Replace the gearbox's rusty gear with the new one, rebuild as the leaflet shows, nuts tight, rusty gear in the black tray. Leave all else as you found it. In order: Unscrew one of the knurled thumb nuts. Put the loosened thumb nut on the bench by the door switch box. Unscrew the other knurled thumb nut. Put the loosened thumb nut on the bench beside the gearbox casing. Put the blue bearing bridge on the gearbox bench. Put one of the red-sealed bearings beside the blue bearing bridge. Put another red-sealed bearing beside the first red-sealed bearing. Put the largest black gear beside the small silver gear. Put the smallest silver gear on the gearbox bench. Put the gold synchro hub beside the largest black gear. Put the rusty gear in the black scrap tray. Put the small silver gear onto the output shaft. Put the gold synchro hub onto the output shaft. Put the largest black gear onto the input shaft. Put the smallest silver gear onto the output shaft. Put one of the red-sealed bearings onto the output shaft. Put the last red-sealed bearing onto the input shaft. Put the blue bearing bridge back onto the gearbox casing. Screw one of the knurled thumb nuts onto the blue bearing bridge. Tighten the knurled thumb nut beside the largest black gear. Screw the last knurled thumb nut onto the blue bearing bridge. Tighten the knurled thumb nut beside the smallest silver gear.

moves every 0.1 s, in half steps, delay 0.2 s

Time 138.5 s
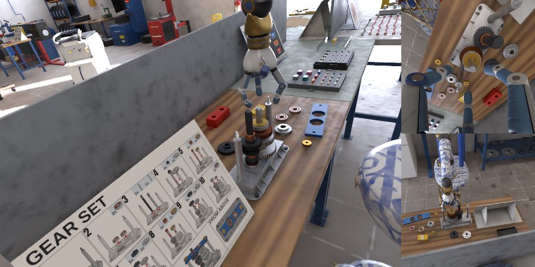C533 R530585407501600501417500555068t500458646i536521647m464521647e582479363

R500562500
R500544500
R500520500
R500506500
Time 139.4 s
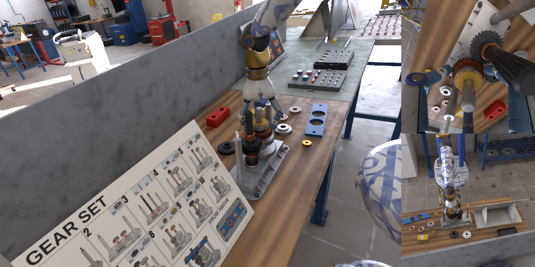C533 R530599406500600500417500555068t500458646i536521647m464521647e577483367

hold
Rt500505500i496497500m504498500
Rt500505500i495498500m505498500
Rt500505500i495498500m505498500
Rt500505500i495498500m505497500
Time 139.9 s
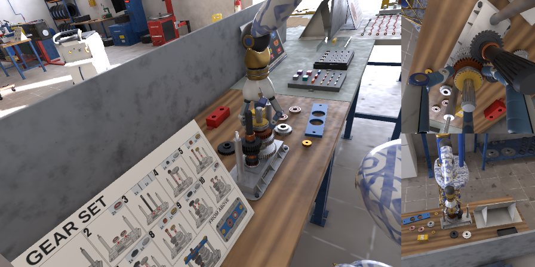C533 R530599406500600500417500555057t500464647i532518647m468518647e577483367

Rt500505500i496497500m500499500
Rt500501500i499499500m501499500
Rt500506498i492495497m510495497
Rt500512495i484491493m518490493
Rt500517494i478488491m523487490
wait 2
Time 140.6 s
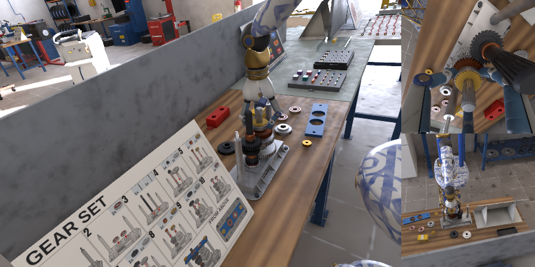C533 R530599406500600500417500555048t500469646i528516646m471517646e577483367

hold
R500484500
R500466500
R500446500
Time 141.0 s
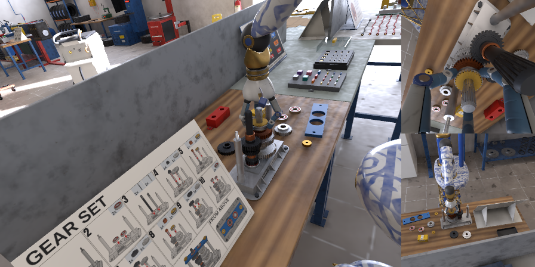C533 R530598406500600500417500555048t500469646i528516646m471516646e578483367

R500430500
R500426500
R499428502
R494442513
